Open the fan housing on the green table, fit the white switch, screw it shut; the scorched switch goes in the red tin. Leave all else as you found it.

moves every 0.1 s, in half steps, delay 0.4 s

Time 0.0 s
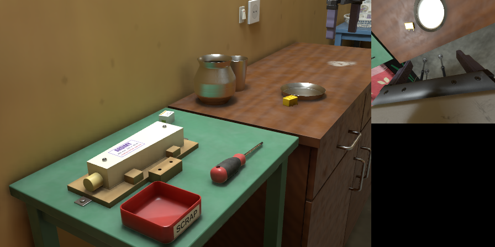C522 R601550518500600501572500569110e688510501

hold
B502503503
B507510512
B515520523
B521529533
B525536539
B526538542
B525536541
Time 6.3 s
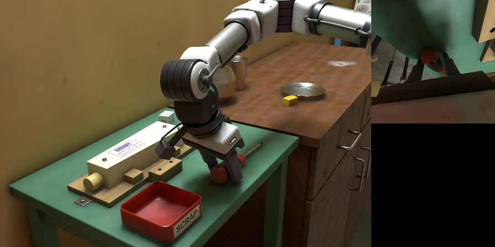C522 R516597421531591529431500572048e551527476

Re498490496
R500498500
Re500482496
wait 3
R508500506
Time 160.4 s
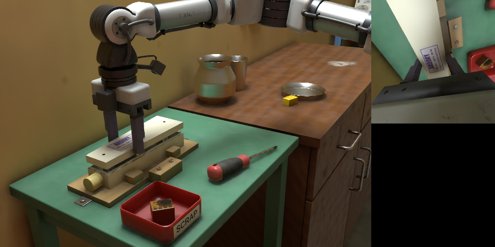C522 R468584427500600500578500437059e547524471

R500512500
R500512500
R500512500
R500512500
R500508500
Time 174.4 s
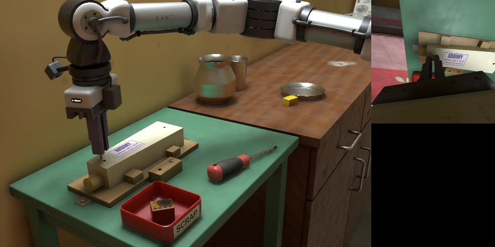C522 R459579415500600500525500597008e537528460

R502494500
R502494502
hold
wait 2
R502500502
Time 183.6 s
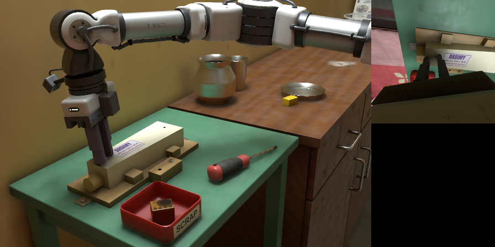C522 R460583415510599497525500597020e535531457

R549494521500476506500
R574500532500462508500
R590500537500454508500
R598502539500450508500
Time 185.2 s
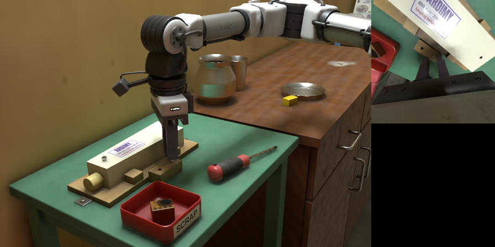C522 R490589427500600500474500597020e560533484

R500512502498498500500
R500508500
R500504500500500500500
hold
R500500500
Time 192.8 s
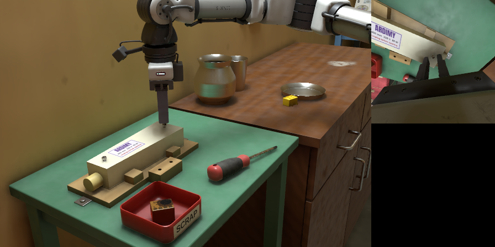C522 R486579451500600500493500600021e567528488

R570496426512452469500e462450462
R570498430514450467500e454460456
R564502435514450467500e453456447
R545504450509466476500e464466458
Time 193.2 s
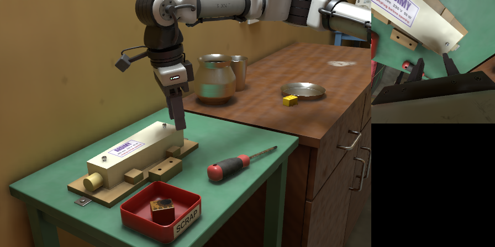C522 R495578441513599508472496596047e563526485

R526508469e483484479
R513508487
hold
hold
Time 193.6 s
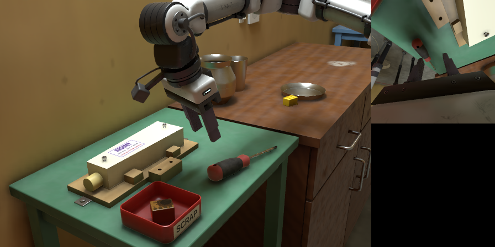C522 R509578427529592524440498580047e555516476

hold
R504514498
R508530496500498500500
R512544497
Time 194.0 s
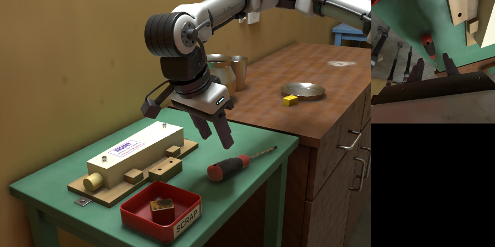C522 R512579422532591528435500576047e552514473

R512550497498498498500
R508550498
R502546498
R500538498
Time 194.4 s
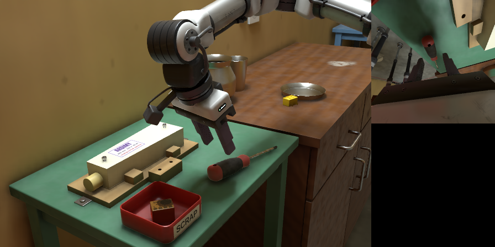C522 R514584422532591528435500576047e552517474

R500530498
R500520500
R500512500
hold
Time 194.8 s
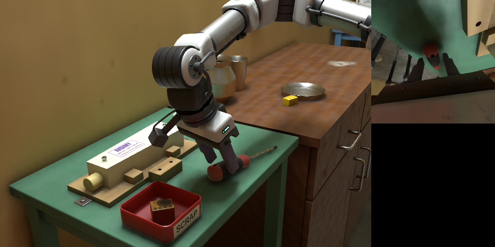C522 R515593422532591527434501575047e551521475

R500502500
hold
hold
R500500500500500500495
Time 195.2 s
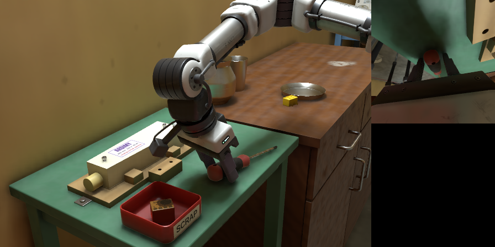C522 R515597421532591527434501575047e550524474

hold
R500500500500500500495
R500500500500500500495
hold
R500500500500500500495
hold
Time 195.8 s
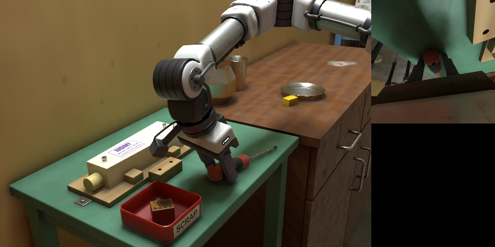C522 R515597422532591527434501575042e550524474

R500500500500500500495
hold
R500500500500500500495
R498484500500500502504
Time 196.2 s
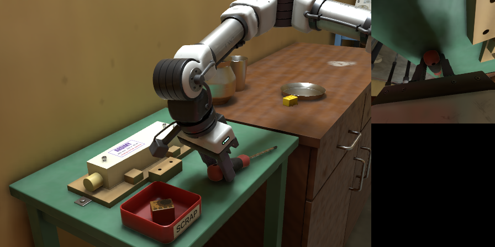C522 R515597422532591527434501575033e550524474

R494454500
R476424499489508515500
R448406493474520535500
R432402496465534550500
R432408504465542556500
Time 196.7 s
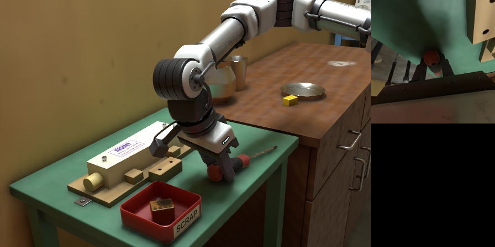C522 R514596421532591527434500575033e550523474

R443418515471550559500
R455426522477554557500
R471436522483556557500
R485444521489558555500
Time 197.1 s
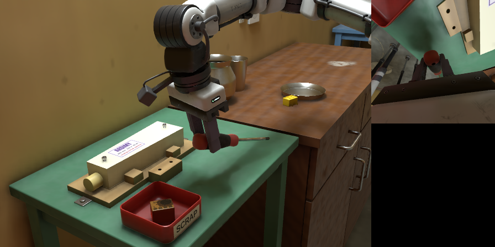C522 R504576421510599507448499585032e563516483

R503454518495560554500
R517462515503562552500e552470507
R532470510509564551500e518480499
R542478502512564547500e475496489
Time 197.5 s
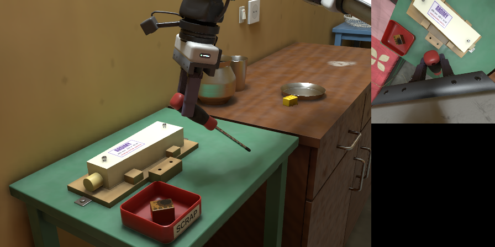C522 R496562425469595496484499599032e581513490

R548484495516566545500e436474467
R555492489522568541500e400440431
R555494487526564535500e383426406
R551496487523554527500e389442398
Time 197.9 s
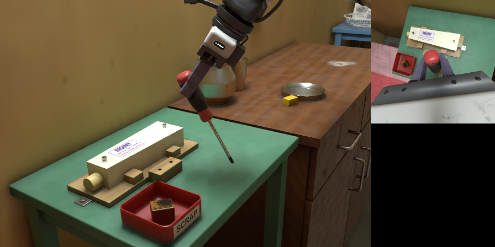C522 R500554428439577519528498596032e586509491

R535498490515538519500e420464422
R518498495508520508500
hold
hold
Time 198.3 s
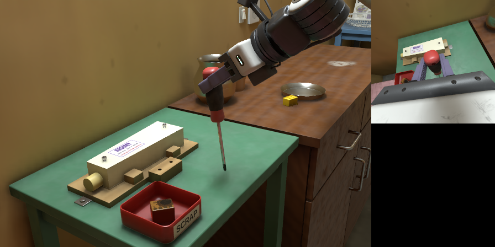C522 R511553425437554556566499575032e565498475

hold
R498504500
R498508500
R500510500
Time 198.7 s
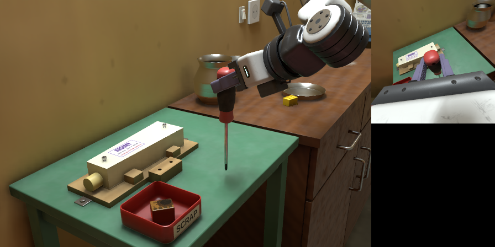C522 R515553424442547566575500566032e560496470

R500512500
R500512500
R500512500
R500512498
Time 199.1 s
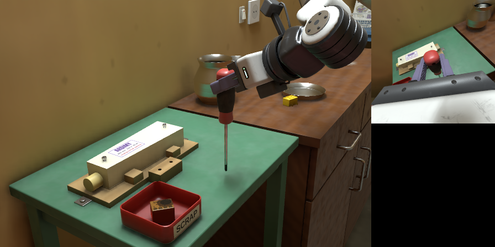C522 R514554424442547566576500566032e560496470

R500500500
hold
hold
hold
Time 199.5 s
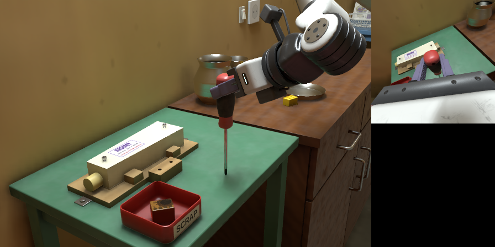C522 R514555424442547567575500566032e558497469

hold
hold
hold
R498508498
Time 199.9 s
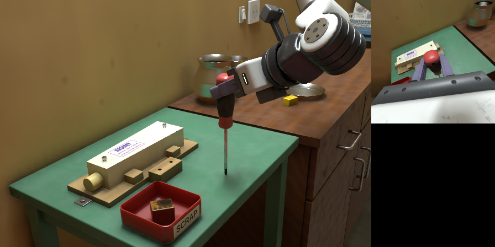C522 R514555424442547566575500566032e559497469

R498516498
R498520500496500498500
R500520502490498493500
R500518502481498483500
R500518500471500474500
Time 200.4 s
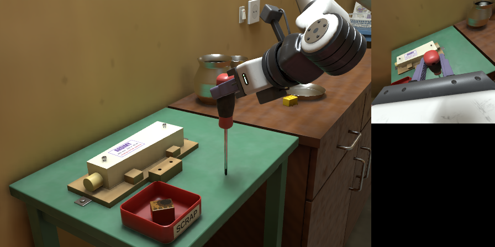C522 R514555424442547567576500566032e559497469

R502518500468500470500
R504518498470500470500
R502518498470500470500
R502518498469500472500
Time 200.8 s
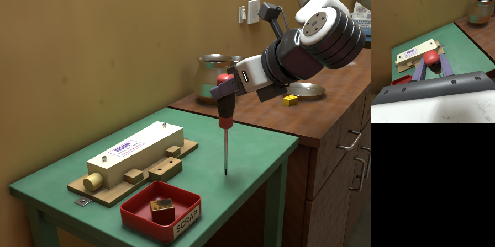C522 R514556424445557562575501566033e562499473

R504518498469500472500
R504518498470500470500
R502518496469500472500
R502516494467500472500
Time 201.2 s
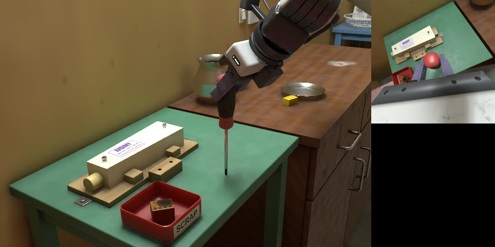C522 R515557423456574550575501566032e566503479

R502516494467500472500
R502516494467500474500
R504518494467500474500
R504516492467500474500
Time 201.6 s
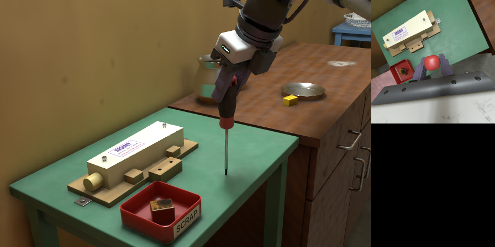C522 R516557423472590533575499566032e570512485

R502516492467500472500
R502516494469500476500
R502516494479500485500
hold
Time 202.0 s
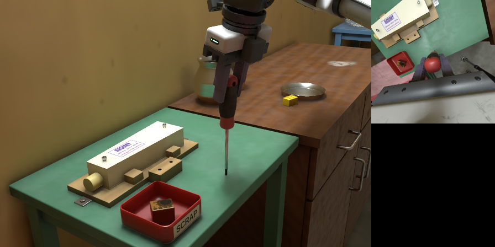C522 R516558422487598516575499566032e571517487

hold
R500516498496500498504
R500512500496500498490
R500500500e510482501
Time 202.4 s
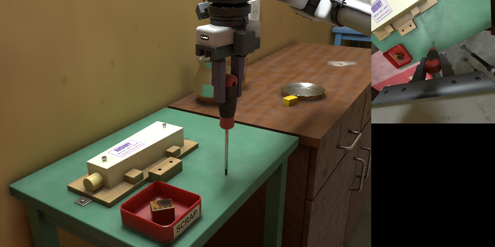C522 R517558421499600502575500566032e571523489

R500484500e516456497
R500464500e520438493
R500454498e521436491
R500468500e513456491
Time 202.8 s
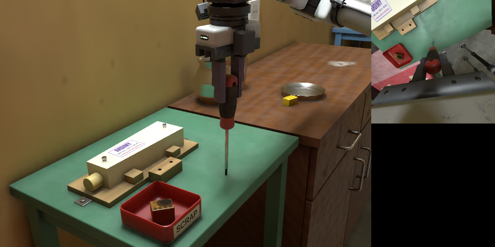C522 R517558421499600501575500566031e571524489

hold
hold
hold
R500472500
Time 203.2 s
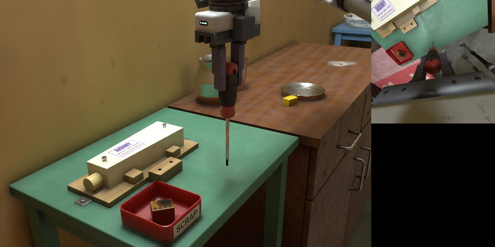C522 R517551421500600500575500566031e575511487

R496444504500496500500
R471438526500478500500
R445454553500458500500e484502493
R422478576500444500500e490496493
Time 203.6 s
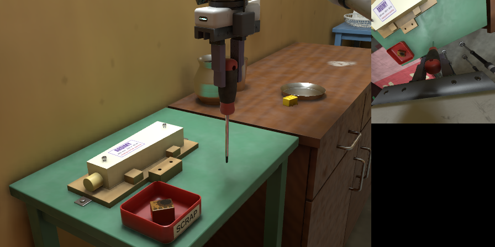C522 R517549421500600500575500566031e575510487

R415492584500438502500e484502493
R411500587500436502500e483496489
R413504586502436502500e475498487
R424504576502444502500e471504486
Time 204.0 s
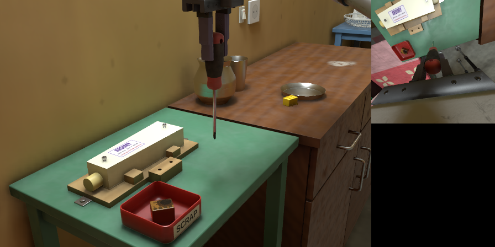C522 R510540428501600499561500579031e574509486

R441502557502456502500e471512488
R466502534502474500500e482508491
hold
hold
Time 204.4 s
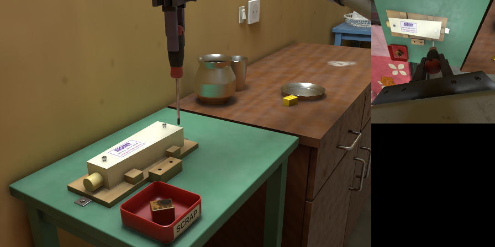C522 R492540445500600499521500598031e570508484

hold
hold
R498506500
R498510500
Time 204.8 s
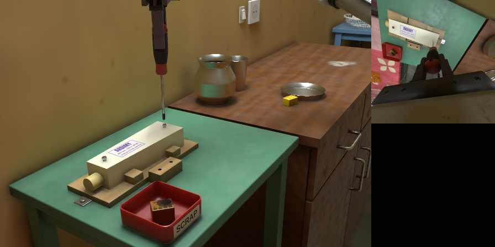C522 R486540451500600500506500600031e566510482

R498512498
R500512500
R500512500
R500512500
R498512500500500502500
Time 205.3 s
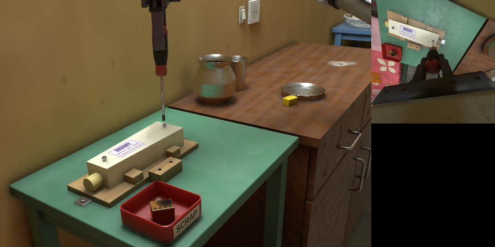C522 R486541451500600500506500600031e566511482

R498500500500500500500
hold
hold
R500500500500500502500
